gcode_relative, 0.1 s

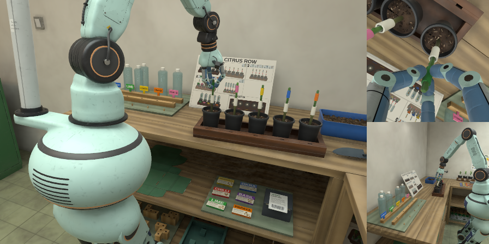R 415 -226 209, 23 -11 -97, -3 99 -12, 8, tips 0 -11 146, 11 6 147, -11 6 146. Base. Camera -594 -481 474, 86 33 -39, 36 -93 2

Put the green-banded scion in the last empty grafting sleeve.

G91 G1 X0.0 Y0.5 Z-0.9 A0.0 B0.0 C0.0 S0.0
